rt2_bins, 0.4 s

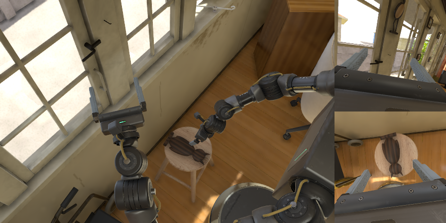R 534 -67 718, 38 3 -93, 10 -100 0, 110. L 644 290 1459, 76 -60 26, -62 -79 0, 110. Camera 252 579 2117, 30 -41 -86, -80 -60 0

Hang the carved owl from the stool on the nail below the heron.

0 128 128 99 128 128 128 0 128 128 99 128 128 128 0
